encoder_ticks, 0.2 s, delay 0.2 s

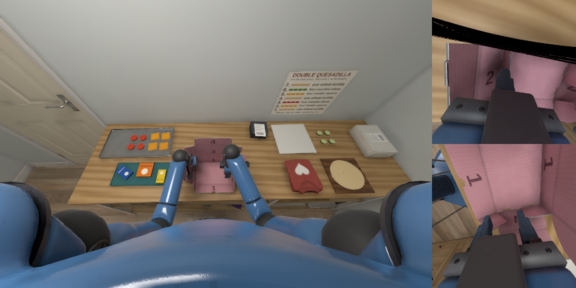R joints -23 2 103 1 -105 -67, 418 -65 128, 0 2 -100, 100 1 0, 53. L joints -7 -1 97 7 -80 9, 481 135 78, 25 -16 -96, 2 -99 17, 0. Torso joints 797. Base. Head 0 57. Camera 100 0 909, 54 0 -84, 0 -100 0
1781,2076,3224,2060,850,1290,53,1964,2034,3148,2132,1137,2153,0,797,0,0,2048,2047,2698

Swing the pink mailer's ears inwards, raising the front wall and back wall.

1805,1983,3278,2049,877,1263,53,1965,2037,3140,2131,1140,2152,0,797,0,0,2048,2046,2698
